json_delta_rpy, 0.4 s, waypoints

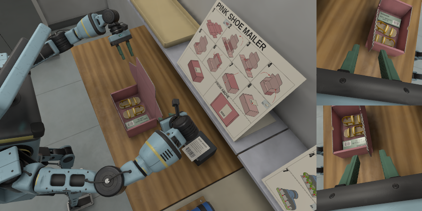R 653 -240 1046, -1 70 -72, 100 0 -1, 40. L 648 188 1048, 6 -69 -72, -99 -11 2, 39. Base. Camera 404 -673 1905, 24 49 -84, 90 -45 0

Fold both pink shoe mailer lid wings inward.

{"right": {"position": {"x": 0.9, "y": 11.5, "z": -11.2}, "grip": 0.32}, "left": {"position": {"x": 0.7, "y": -13.9, "z": -11.2}, "rotation": {"roll": 0.5, "pitch": -0.3, "yaw": -0.1}, "grip": 0.32}, "base": {"forward": 0.1, "left": 0.1, "turn_left": 0.0}}
